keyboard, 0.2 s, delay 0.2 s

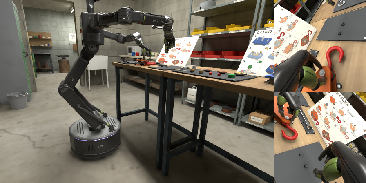R 231 3 1204, 0 100 0, 41 0 91, 14, tips 15 26 124, 15 68 125, 6 44 74, -10 40 66, -21 39 60. L 91 74 1428, -1 100 1, -99 -1 16, 13, tips 16 -27 125, 15 -66 125, 7 -44 75, -10 -41 66, -21 -40 60. Base. Camera 996, 0 26 96, 100 -1 0

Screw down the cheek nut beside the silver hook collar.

L> x13 thumb -4 0 0
